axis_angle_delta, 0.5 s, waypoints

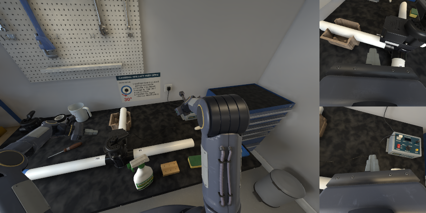R 621 -292 241, 67 1 -75, 21 -96 18, 0. L 621 285 166, 18 -80 -57, -97 -22 0, 0. Base. Camera 58 -19 746, 78 -18 -61, -23 -97 0

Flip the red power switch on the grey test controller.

right position: 4.4 -12.4 -3.3; rotation: 0.34 -0.31 -0.89 29.1; gripper: 0.0
left position: 0.7 -2.0 -0.7; rotation: -0.03 0.13 -0.99 1.2; gripper: 0.0
